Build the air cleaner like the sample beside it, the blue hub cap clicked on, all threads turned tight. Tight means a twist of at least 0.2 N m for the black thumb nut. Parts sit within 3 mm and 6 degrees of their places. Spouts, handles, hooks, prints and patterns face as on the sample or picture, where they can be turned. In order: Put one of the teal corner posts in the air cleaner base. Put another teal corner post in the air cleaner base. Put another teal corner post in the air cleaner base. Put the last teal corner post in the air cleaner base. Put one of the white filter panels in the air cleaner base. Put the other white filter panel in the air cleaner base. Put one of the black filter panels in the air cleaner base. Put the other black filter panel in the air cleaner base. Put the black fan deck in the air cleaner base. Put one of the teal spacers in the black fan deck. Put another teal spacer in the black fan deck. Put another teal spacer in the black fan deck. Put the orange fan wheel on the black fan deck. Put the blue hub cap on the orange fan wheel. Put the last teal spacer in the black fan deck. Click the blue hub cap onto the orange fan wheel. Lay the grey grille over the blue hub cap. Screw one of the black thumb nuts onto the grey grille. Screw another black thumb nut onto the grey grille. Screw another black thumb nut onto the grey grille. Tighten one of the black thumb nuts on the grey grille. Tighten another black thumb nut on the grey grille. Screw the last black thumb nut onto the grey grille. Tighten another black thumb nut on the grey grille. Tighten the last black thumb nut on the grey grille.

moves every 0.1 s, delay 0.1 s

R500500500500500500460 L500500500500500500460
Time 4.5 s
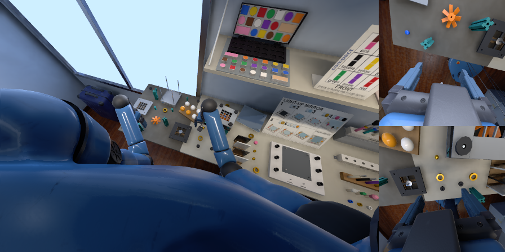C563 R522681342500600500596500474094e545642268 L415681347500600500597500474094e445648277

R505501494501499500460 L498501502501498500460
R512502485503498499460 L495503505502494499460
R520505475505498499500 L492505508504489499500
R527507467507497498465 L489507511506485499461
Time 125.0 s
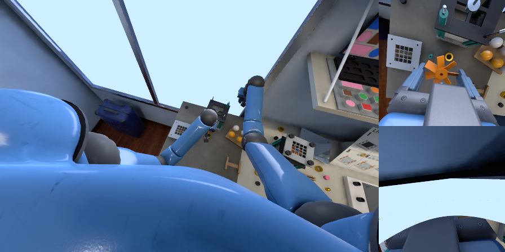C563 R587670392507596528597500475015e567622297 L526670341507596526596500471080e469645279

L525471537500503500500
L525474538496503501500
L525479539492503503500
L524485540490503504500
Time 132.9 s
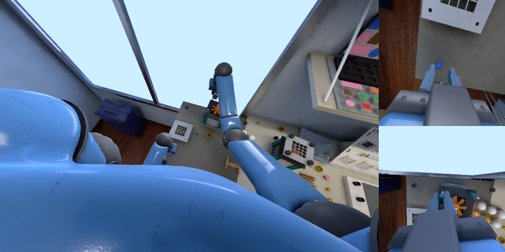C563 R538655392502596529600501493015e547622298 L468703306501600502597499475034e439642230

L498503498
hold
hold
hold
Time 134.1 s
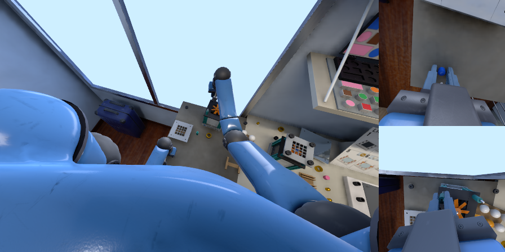C563 R538662392502596529600501493015e547623297 L466714305500600501597500475017e439642231

R500504500
hold
hold
hold
R500506499
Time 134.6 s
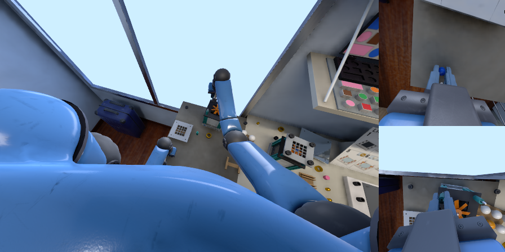C563 R538663392502596529600501493015e547623297 L466714305500600501597500475017e439642231

R500514500
R500519500
R500520500
R500516500
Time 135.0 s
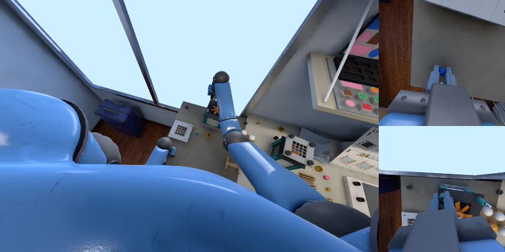C563 R538670392502596529600501493015e547624296 L466714305500600501597500475017e439642231

R500508500
R500503499
hold
R500500500
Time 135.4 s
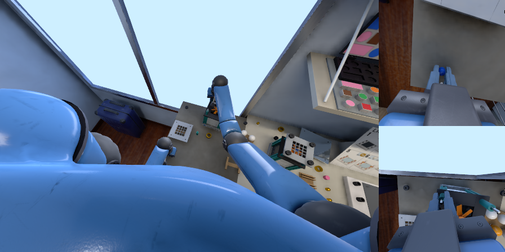C563 R538673392502596529600501493015e547625296 L466714305500600501597500475017e439642231

hold
R500500500500500500514
hold
hold
hold
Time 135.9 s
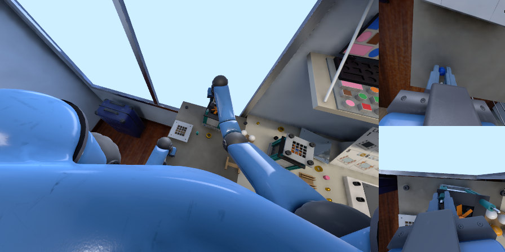C563 R538674392502596529600500493028e547624296 L466714305500600501597500475017e439642231

hold
hold
R500491500
R500483500 L500499500
R500475500 L500494500
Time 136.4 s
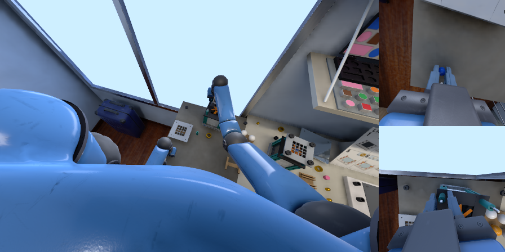C563 R538671392502596530600501493029e547624296 L466714305500600501597500475017e439642231

R498471498500500500503 L500487500
R486479493502499500500 L500481499
R473493488503498499500 L500476501
R464506483504497499500 L502472510499501500500
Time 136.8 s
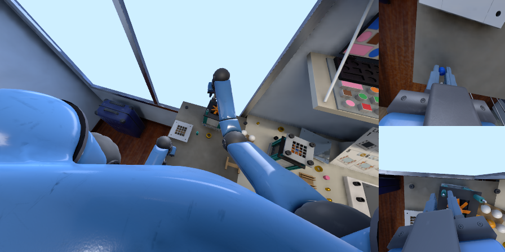C563 R534662390501595531600501494031e544626294 L466708305500600501597500475017e439642230

R460514480504496500500 L505470521499502500500
R462521477504496500500 L508473533500503500500
R466524474504496500500 L510477542500503500500
R472526470504497500500 L512480547500503500500
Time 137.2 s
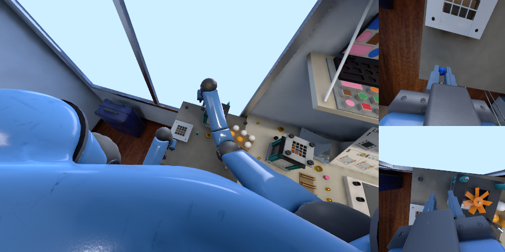C563 R518668381500593537600500499032e540634283 L469696316500600500596500472017e445646243

R477527467503497500500 L513482548500503500500
R484528464503497500500 L512485548500503500500
R491528461504497500500 L511486548500503500500
R498529461504497501500 L512486548500503500500
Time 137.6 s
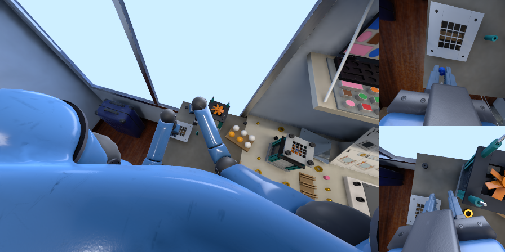C563 R509681365499591542600500504032e541642265 L474688338500600500594499467017e452649266

R504529462504497501500 L512487547501503500500
R509528466504498500500 L510490540501502500500
R511527471504498500500 L507493529
R508523481503498500500 L504495515500501500500
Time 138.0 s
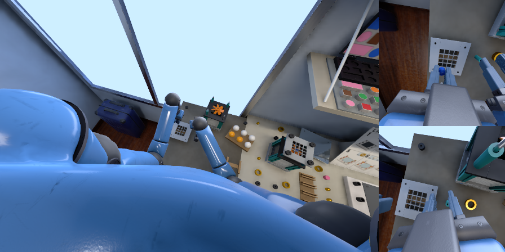C563 R511693350497588548600500508032e548648247 L478683356500600500593500464017e457646284

R504516490502499500500 L501498504
R501509496
R500504499
hold
